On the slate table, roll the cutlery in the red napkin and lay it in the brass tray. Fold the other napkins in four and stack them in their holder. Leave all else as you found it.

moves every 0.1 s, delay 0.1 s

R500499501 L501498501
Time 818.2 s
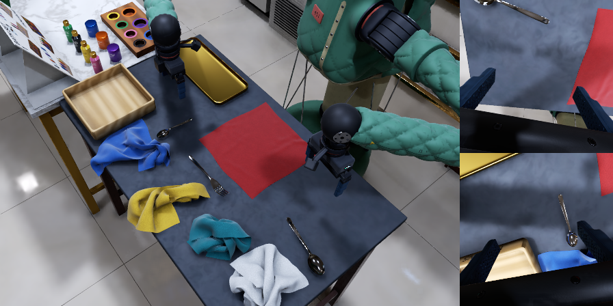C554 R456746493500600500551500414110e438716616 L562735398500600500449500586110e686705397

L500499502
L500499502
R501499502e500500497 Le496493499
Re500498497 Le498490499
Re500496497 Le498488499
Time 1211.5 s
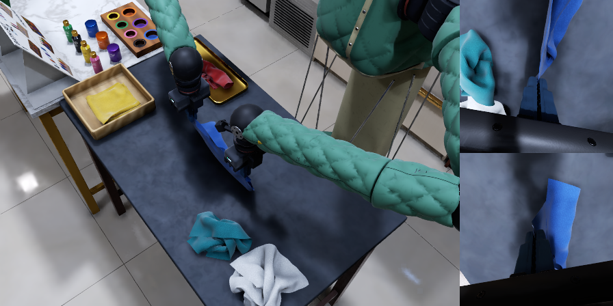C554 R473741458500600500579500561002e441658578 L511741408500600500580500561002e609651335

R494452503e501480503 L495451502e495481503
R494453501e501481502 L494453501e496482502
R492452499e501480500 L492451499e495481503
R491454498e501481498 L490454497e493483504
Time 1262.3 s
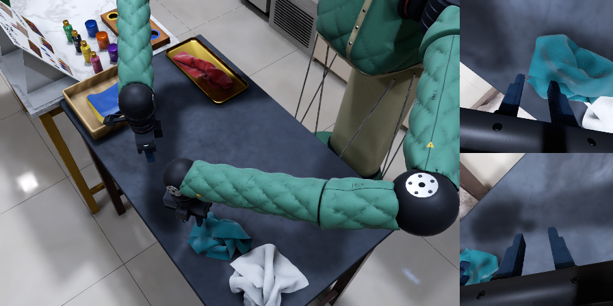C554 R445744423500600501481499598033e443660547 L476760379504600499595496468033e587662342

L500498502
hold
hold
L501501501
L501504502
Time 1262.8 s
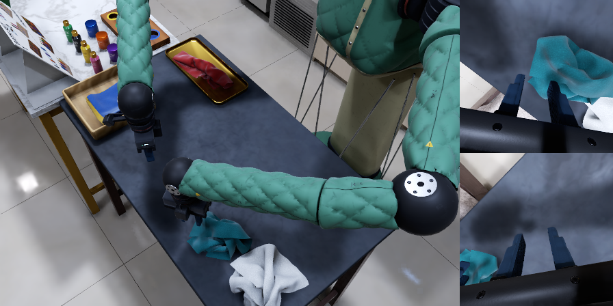C554 R445744423500600501481499598033e443660548 L475760380504600499595496468033e587662342

L501509503
L501514504500500499500
L501519504
L501521504
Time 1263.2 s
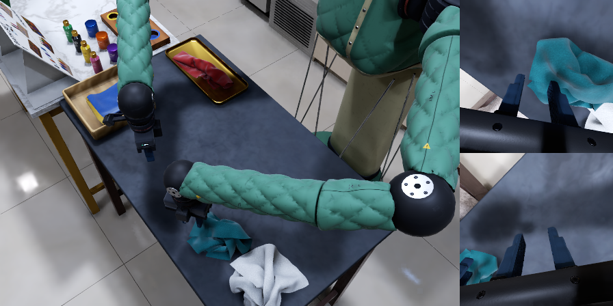C554 R445744423500600501481499598033e443660548 L476766380505600499595495468033e586666343

L501518503499500500500
R501498501 L501514502
L501509502
L501507501
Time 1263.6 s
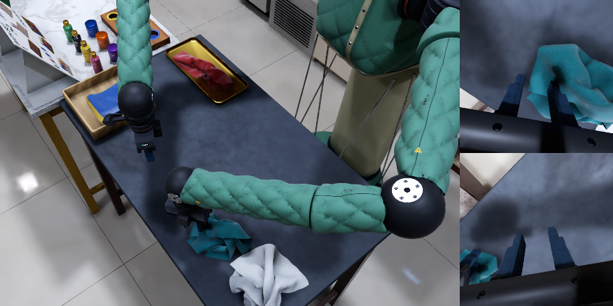C554 R445744423500600501481499598033e443660547 L476774381505600498595495468033e585670344

L500505501
L500504501
L500502501
hold
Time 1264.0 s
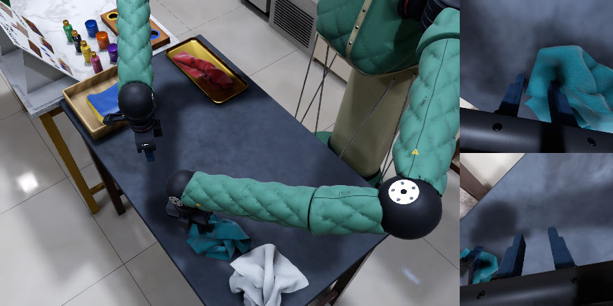C554 R445744423500600501481499598033e443660547 L476776381505600498595495468033e584671344

L501499501
L501499501500500500497
hold
L502499501500500499500
L503499501499500499495
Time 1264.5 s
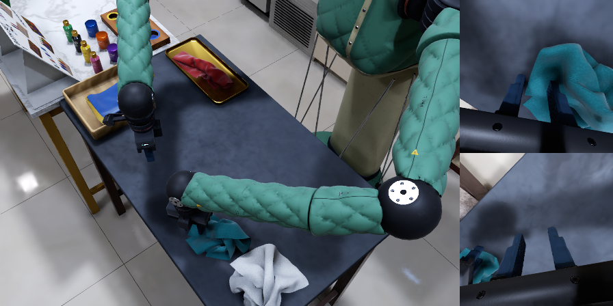C554 R445744423500600501481499598033e443660547 L476776381505600498595495468031e584671344

L504499501499500499491
L504499500
L503499500500500498494
L503499500
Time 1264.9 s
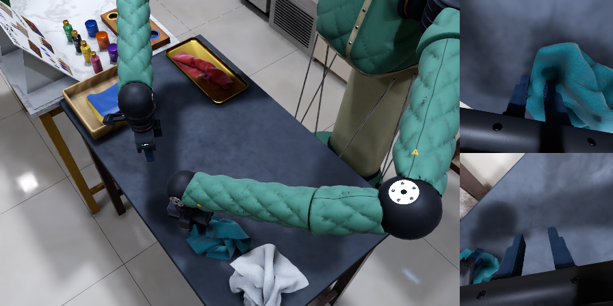C554 R445744423500600501481499598033e443660547 L477776380506600498595493469016e584671344

L502499501499500498500
L502499501
hold
hold
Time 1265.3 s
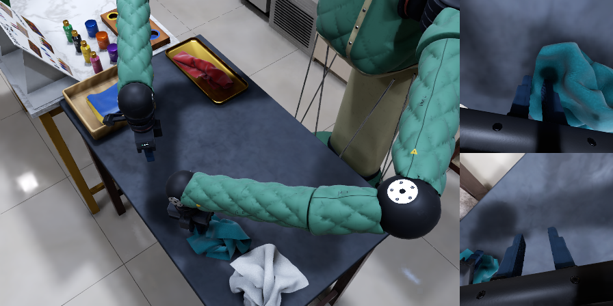C554 R445744423500600501481499598033e443660547 L478776380508600497595491469016e584671344

L502499500500500500497
L503499500500500499490
L504499500
L503499501500500500495
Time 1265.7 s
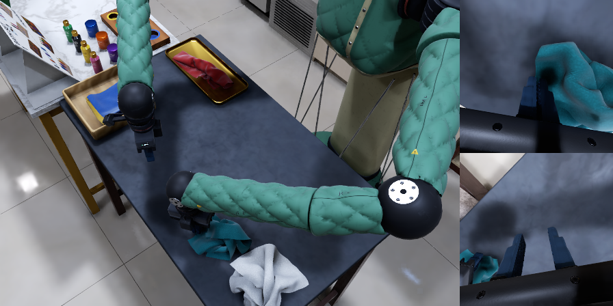C554 R445743423500600501481499598033e443660547 L478776380509600497594490469003e584671344

L503499500
L503499500
hold
L502498501
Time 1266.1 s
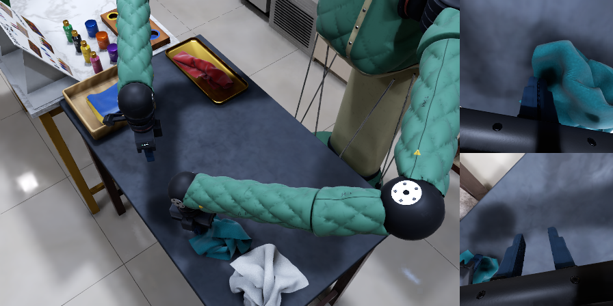C554 R445744423500600501481499598033e443660547 L479776380509600497595491469001e585671344

hold
hold
hold
L500497502
hold
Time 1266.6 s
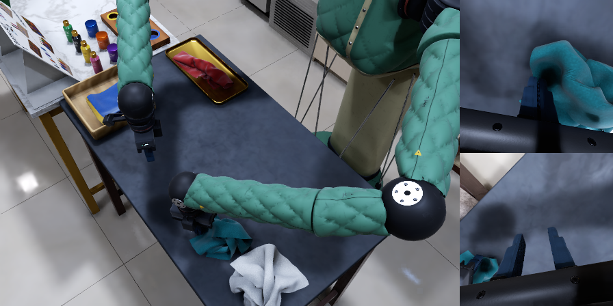C554 R445744423500600501481499598033e443660547 L480776380509600497595491469001e586671344

L500498501
hold
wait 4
L501499502
hold
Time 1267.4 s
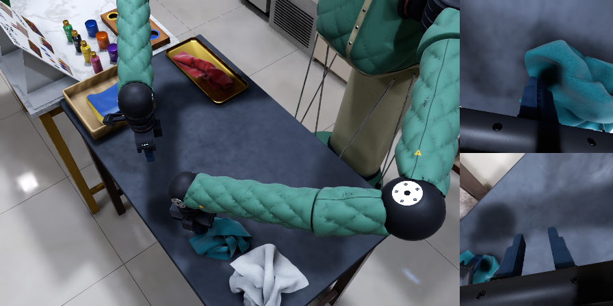C554 R445744423500600501481499598033e443660547 L480776380509600497595491469001e586671344

hold
hold
L501496501
R501499500 L501494501
R502498499500499500500 L501490501500499501500
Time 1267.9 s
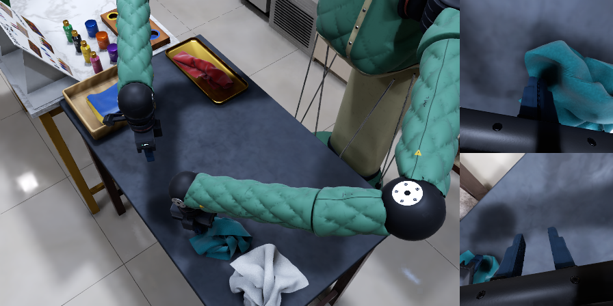C554 R445744423500600501481499598033e443660547 L480776380509600497595491469001e586670343

R502498497 L502486501500499502500
R503498495499498500500 L503482500500498503500
R504499493499497500500 L504480500500498502500
R506499490500496500500 L505477500501496502500e504494498
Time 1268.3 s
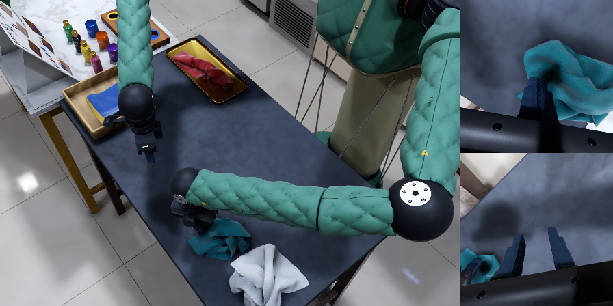C554 R446743421500600500479500598033e444661545 L480770379506600498595494471001e590668342

R508500487500495500500 L507473501501494503500e506491497
R511502483500492500500 L510469499500491503500
R512504479500490500500 L514468500500488502500
R514504475500489500500 L517468499501486502500
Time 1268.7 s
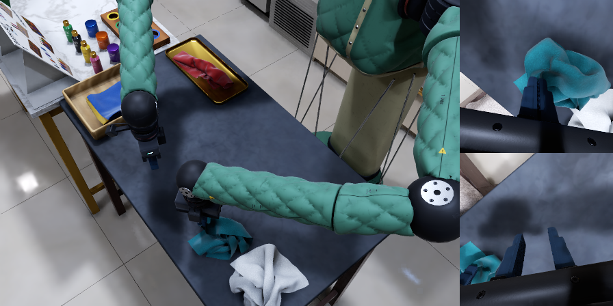C554 R450745414500600500470500595033e446662537 L484759379502600499598498481001e597662339

R515505474500488500500 L518469500501485502500
R516506472499488501500 L520471500500485501500
R516507471499489501500 L521472500500486500500e515490496
R517508471500490500500 L522475500500486500500e516490496
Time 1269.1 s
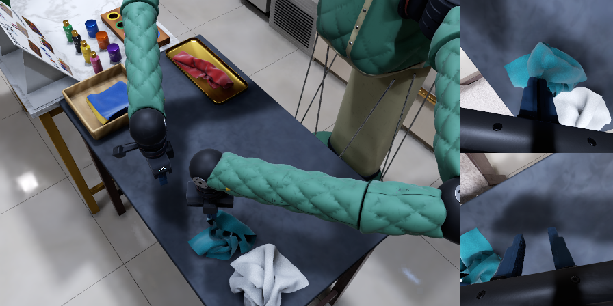C554 R456748402500600500454500589033e450665525 L492747378500600500600500502001e608657336

R517509471500491500500 L523478500500486500500
R518510471499491500500 L524480501500486500500
R518510471499491500500 L525482501500486499500
R515509475500493500500 L523487501500489499500
